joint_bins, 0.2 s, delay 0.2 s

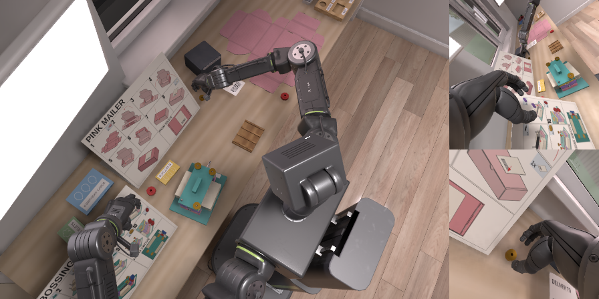R joints 93 62 -118 97 51 -43 66, 569 -341 49, 0 0 -100, 99 -14 0, 40, tips 12 13 104, 20 66 105, 5 66 105, -9 34 56, -18 33 50. L joints 135 74 -112 119 125 -68 -23, 401 220 324, 0 0 -100, -38 92 0, 40, tips 12 -13 104, 20 -66 105, 6 -66 105, -8 -34 55, -18 -33 50. Torso joints 675. Base. Camera 123 236 1178, 19 -34 -92, -85 -53 2

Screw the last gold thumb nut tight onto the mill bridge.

122 126 129 125 122 131 133 128 128 128 128 128 128 128 128 128 128 128 128 128 128 128 128 128 128 128 128 128 128 128 126 128 128 128 128 128 128 128 128 128 128 128 128 128 128 128 128 128 128 128
